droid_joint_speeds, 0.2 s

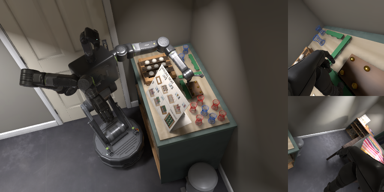R joints -10 146 39 114 -63 58 -124, 400 -175 463, 0 0 -100, 100 0 0, 96, tips 15 -12 123, 21 106 124, 4 106 125, -13 107 122, -28 104 102. L joints 76 70 -96 77 65 -99 140, 365 598 80, -1 -1 -100, 64 -76 0, 40, tips 15 -9 117, 15 -85 117, 6 -43 74, -10 -40 66, -21 -39 60. Torso joints 370. Base. Camera 1188 -463 1607, -50 36 -79, 66 75 -8

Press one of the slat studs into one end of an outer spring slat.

[0.00, 0.00, 0.00, 0.00, 0.00, 0.00, 0.00, 0.00, 0.000, 0.000, 0.000, 0.000, 0.000, 0.000, 0.000, 0.000, 0.000, 0.000, 0.000, 0.000, 0.000, 0.000, 0.000, -0.07, -0.06, -0.01, -0.09, 0.00, 0.08, -0.01, 0.59, 0.000, 0.000, 0.000, 0.000, 0.000, 0.000, 0.000, 0.000, 0.000, 0.000, 0.000, 0.000, 0.000, 0.000, 0.000, 0.000, 0.000, 0.000, 0.00]
